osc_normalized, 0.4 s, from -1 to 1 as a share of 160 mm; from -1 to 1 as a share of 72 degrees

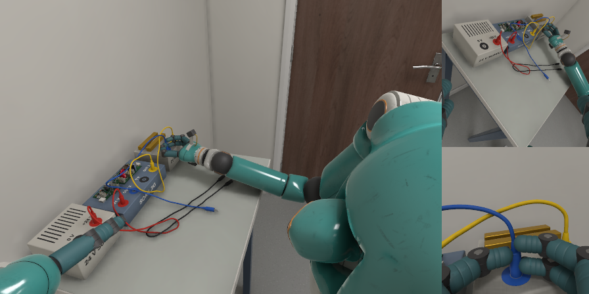R 650 -422 89, 97 -26 3, -26 -97 -1, 2, tips 0 -11 130, 12 7 132, -12 10 131. L 460 172 280, 32 -74 -59, -65 -63 43, 126, tips 0 75 145, 12 -74 147, -12 -74 147. Base. Camera 202 327 574, 27 -82 -51, -96 -29 -3

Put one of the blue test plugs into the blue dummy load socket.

[-0.029, 0.008, 0.004, 0.000, 0.000, 0.000, 0.60, 0.000, -0.178, 0.079, 0.000, 0.171, 0.059, 0.000, 0.159, 0.056, 0.000, 0.000, 0.000, 0.000, 0.000, 0.000, -1.00, 0.000, 0.000, 0.000, 0.000, 0.000, 0.000, 0.000, 0.000, 0.000, 0.000, 0.000, 0.000]
